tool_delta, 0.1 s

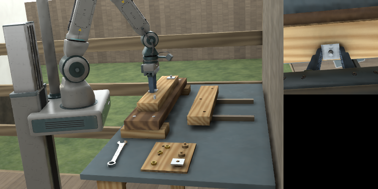R 16 427 1633, 0 100 0, -25 0 -97, 39. Base. Camera 553, -2 27 96, 100 8 0

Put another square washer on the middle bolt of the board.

R499500504500499500461 B500500500
